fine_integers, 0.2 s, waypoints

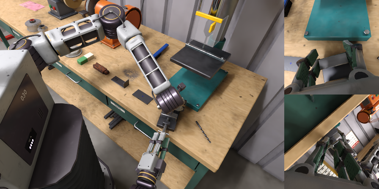R 534 12 34, 44 90 0, -49 24 84, 24. L 617 184 49, 29 57 -77, 90 -44 1, 70. Camera 411 -343 698, 8 67 -74, 100 -9 2
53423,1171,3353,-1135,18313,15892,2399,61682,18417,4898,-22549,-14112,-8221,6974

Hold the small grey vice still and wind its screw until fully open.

53461,1170,3402,3237,19600,18841,2400,61695,18416,4936,-22516,-14099,-8196,5987
